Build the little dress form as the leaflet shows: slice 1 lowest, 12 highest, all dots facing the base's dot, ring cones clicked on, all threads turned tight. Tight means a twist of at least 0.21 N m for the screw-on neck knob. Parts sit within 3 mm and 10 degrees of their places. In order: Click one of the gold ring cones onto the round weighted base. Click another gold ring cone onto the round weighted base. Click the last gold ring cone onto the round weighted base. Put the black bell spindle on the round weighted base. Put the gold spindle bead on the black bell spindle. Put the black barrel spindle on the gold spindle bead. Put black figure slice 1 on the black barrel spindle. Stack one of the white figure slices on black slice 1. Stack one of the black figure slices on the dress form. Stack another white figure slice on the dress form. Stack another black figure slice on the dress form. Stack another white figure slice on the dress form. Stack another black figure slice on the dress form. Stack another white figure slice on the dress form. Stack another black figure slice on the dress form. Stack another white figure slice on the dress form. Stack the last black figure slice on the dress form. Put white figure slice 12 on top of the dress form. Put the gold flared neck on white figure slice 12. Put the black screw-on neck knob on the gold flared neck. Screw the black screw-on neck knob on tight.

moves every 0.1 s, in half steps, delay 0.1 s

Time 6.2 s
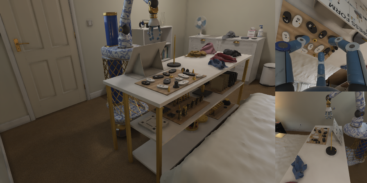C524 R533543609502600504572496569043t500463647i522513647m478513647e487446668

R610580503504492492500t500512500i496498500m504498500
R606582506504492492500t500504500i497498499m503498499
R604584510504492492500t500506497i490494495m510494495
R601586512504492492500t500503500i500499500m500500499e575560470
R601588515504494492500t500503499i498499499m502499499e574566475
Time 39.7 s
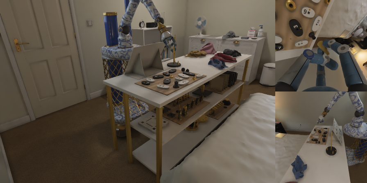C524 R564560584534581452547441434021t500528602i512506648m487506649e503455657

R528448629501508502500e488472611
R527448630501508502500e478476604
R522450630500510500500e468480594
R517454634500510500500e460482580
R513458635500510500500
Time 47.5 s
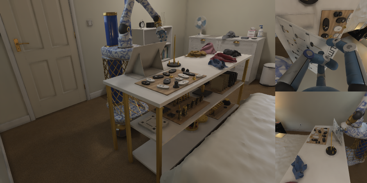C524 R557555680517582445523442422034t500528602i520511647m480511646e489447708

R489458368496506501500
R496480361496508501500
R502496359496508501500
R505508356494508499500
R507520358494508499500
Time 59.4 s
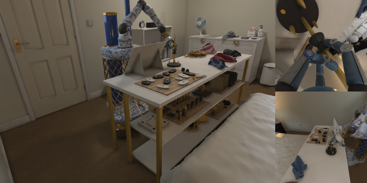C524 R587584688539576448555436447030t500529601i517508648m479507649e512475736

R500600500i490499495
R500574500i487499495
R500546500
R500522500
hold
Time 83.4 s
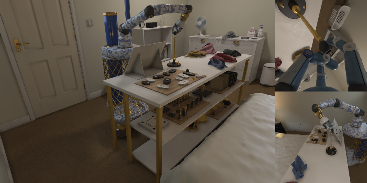C524 R590541683474580555465440572036t500528602i522511648m478510648e525491636

R500510500
R500510500
R500512500
R499512498
R499512498e502512493
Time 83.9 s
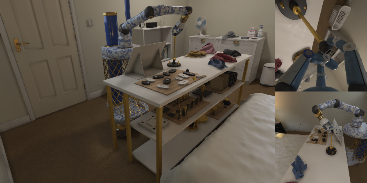C524 R590545683474580555465440572036t500528602i522511648m478510648e525493636

R500510500
R500510500
R500508500
hold
hold
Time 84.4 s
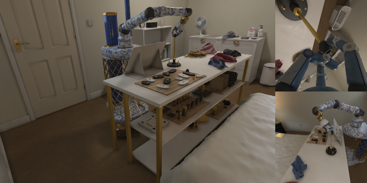C524 R590547683474580555465440572036t500528602i522511648m478510648e526495634

hold
R498514501
R500532500
R500560500
R500582500
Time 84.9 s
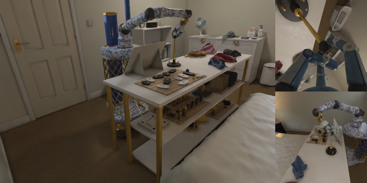C524 R590552683474580555465440572036t500528602i522511648m478510648e526496634

R500602500
R500612500
R500618500
R498616501
R498608501e508562494
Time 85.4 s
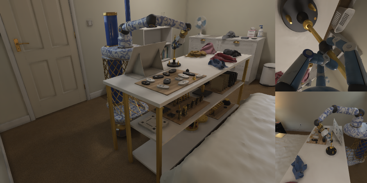C524 R590580683474579555465439571035t500528602i522510648m478510648e528508632

R500594500
R500570500
R500544500
R499520498
hold
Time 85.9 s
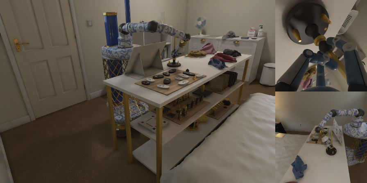C524 R590599684474580555465439571035t500528602i522510648m478510648e531520632

R500500500
hold
Ri508505500m492505500
Ri513507503m487507503
Ri514508503m486508503
Ri513508502m487508502
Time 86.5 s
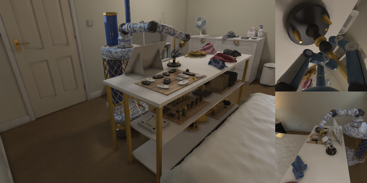C524 R590599684474580555465440572047t500528602i530515650m470515650e531521632

Ri513509501m487509501
Ri513510500m487510500
Ri513509499m487509499
Ri514509498m487509498
Ri514508498m486509498
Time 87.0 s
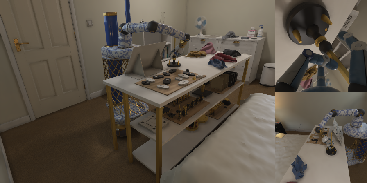C524 R590599684474580555465440572077t500528602i549527651m452527651e531521632

Ri514508497m486508497
Ri512508497m488507497
Rm491505497
Ri505503498
R500498497t500499497
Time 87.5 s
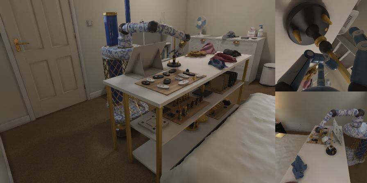C524 R590599684474580555465440572104t500528602i566538648m434538647e531521632

R504486485t500499498
R508472464t500499498
R506474428496492498500t500499497
R500484396489482496500
R487502375480470490500t500500498
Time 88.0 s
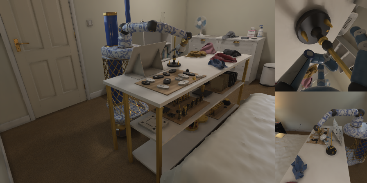C524 R591595673473581552462441571106t500527598i568539647m432539647e530519631

R478518367474460485500
R471528364471454481500
R468532367472454479500t500500501
R467540372476460481500e457494462
R468546387482468483500t500501501
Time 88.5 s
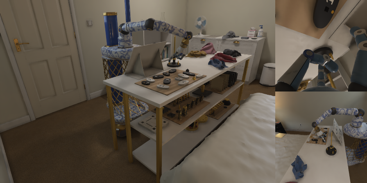C524 R585601638474593524430464562106t500527598i568539647m432539647e526515627

R477548422489480488500t500501501
R486544458492490493500
R494528485t500499498
hold
hold
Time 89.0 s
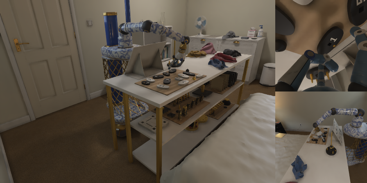C524 R582610624478596515420473554106t500527598i568539647m432539647e520519621

hold
R500516500
R500532497
R500538500
R500534500t500500501
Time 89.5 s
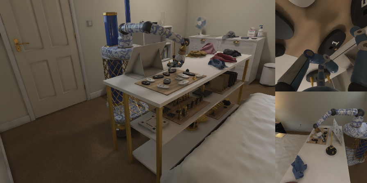C524 R581615623478596515420473554106t500526597i568539647m432539647e520521621

R500522500
R500508500t500501501
Rt500501501
Rt500501502
Rt500500501i496498500m504498500
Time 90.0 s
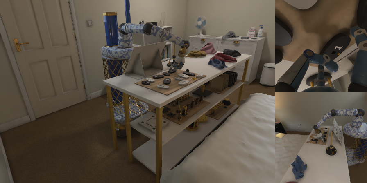C524 R581619623478596515420473554106t500527598i568539647m432539647e521524622

Rt500499498
Rt500499498i496498500m504498500
Rt500499498i496498500m504498500
Ri495498500m504498500
Ri495498500m504498500
Ri497498500m503498500
Ri495497500m505497500
Rt500500501i494497500m506498500
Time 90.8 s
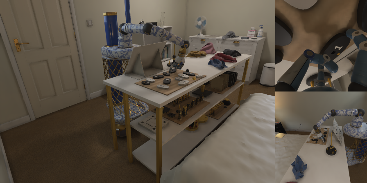C524 R581619623478596515420474554095t500526596i560534646m439534646e521524622

Ri493497500m508498500
Rt500501502i491499501m509499501
Ri490500501m511499501
Rt500501502i489501502m512500502
R500496500
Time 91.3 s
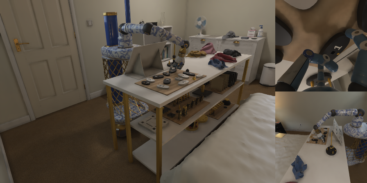C524 R581619623478596515420474554093t500527598i560533646m440533646e521524622

R500478500
R500454500
R498424501500502500500
R496400505e481444492
R499382516501504502500
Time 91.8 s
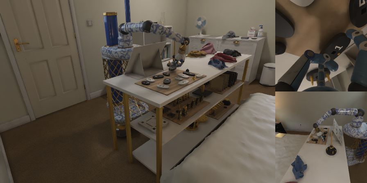C524 R581610623478597515421474555094t500528600i560535646m441534646e520517621

R501374529501506502500
R505372544501508502500
R506374555501508502500
R508380564501508502500
R510384570501510502500e499442528
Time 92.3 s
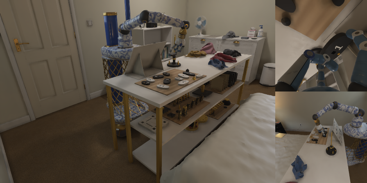C524 R582578632479597515424474559094t500528600i560535646m441534646e515498623

R510386577501512502500e503448530
R512390580501512502500
R514396586501510502500
R518402591502510503500
R526414598502510503500
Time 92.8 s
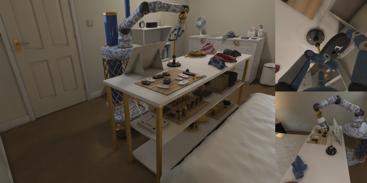C524 R585550651481597517430475567094t500527600i560535646m441534646e516483632

R534432602503508500500
R538464599
R536492585
R525520557
R513532530
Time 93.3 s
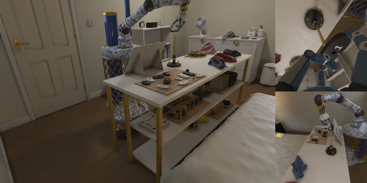C524 R593536676481596518434474570094t500528600i560535646m441534646e525480647

R504524509
hold
R500500500
hold
hold
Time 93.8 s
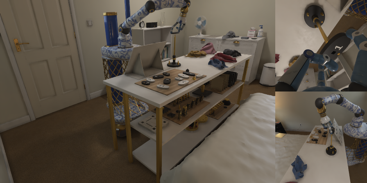C524 R595540680481596519434473570094t500528600i560535646m441534646e527481648

R502504499
R502508499500498500500
R503510498
R502510499
R500512500
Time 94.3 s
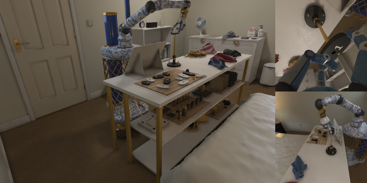C524 R595542680481596518433473570094t500528600i560535646m441534646e528482648

R500512500
R500512500
R500510500
R500510500e501510494
R500510500
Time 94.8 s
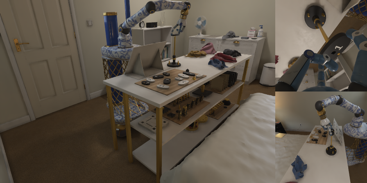C524 R595545680481596518433473570094t500528600i560535646m441534646e528483647

R500512500
R500510500
R497512500
R499512498
hold
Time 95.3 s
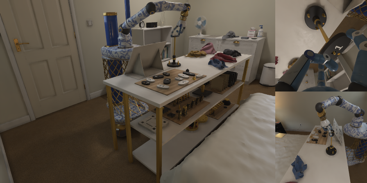C524 R595548680481596518433473570094t500527600i560535646m441534646e528485646

R500502500
hold
hold
R500510500
R500526500
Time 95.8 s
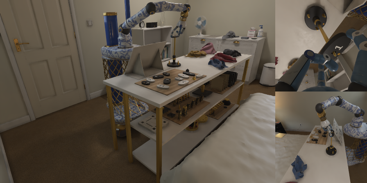C524 R595549680481596518433473570094t500528600i560535646m441535646e528485646

R500548500
R500566500
R500586500
R500598500
R500604500e514546485
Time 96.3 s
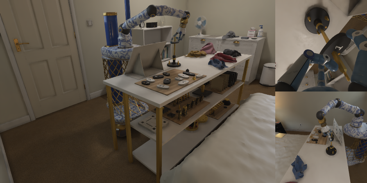C524 R595566680480596518433473570094t500528600i560535646m441535646e530490644

R500602500e515550486
R498592501e512546489
R498578501
R499556498
R499536498
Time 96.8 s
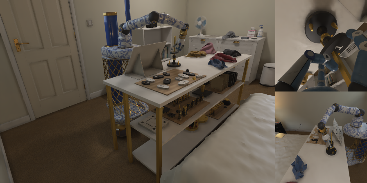C524 R595590680480596519433473569094t500528600i560535646m441535646e534502641

R500516500
R500504500
hold
hold
Rt500499498i500500501m498501501
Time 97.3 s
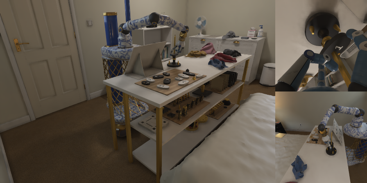C524 R595593680481596519433473569094t500528600i560535646m441535646e535505641

Rt500500499i496498503m503498503
Ri495497504m505497504
Rt500500501i495498503m505498503
Rt500500501i495499503m505499503
Ri498502502m502502502
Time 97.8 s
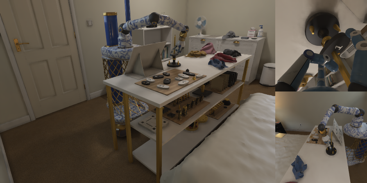C524 R595593680481596519433473569095t500527599i560534649m440534649e535505641

Rt500499498i501505500m498505500
hold
Ri512507495m486508495
Rt500499498i515506494m486506494
Rt500500499i512504495m492503497
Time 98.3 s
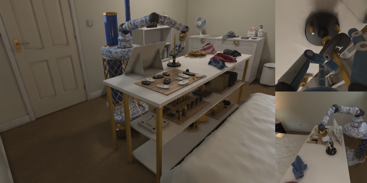C524 R595593680481596519433473569106t500526597i566541648m433541648e535505641

Ri503500499m499499499
R502496499i498498502m502498501
R510486490t500500501i497498502
R518476474500502500500
R521476447500510500500t500501502
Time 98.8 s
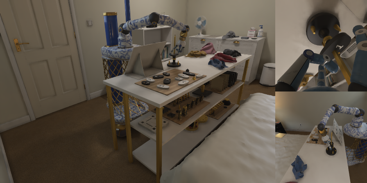C524 R596591679481596519433473570112t500526597i572541646m429541646e535504641

R517484422500522500500
R504498398500540500500t500501502
R489512384500556500500
R479520381500568500500t500499498
R474524387500574500500t500499498e442500439
